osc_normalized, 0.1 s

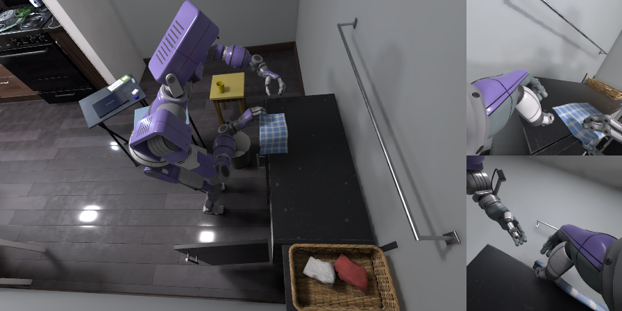R 429 179 824, 89 31 -34, 32 11 94, 33, tips 15 22 124, 21 70 125, 4 71 125, -13 70 121. L 503 284 867, 0 -86 -52, -96 14 -24, 40, tips 15 -19 124, 21 -74 125, 4 -75 125, -12 -75 122. Base. Camera 439 -645 1750, -15 52 -84, 99 4 -15

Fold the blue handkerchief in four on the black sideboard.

[0.000, 0.000, 0.000, 0.000, 0.000, 0.000, 0.45, -0.006, 0.005, 0.000, 0.000, -0.011, 0.000, 0.000, -0.009, 0.000, 0.000, -0.008, -0.003, 0.000, 0.000, 0.000, 0.000, 0.000, 0.000, 0.15, 0.000, 0.000, 0.000, 0.000, 0.000, 0.000, 0.000, 0.000, 0.000, 0.000, 0.000, 0.000, 0.000, 0.000, 0.000]
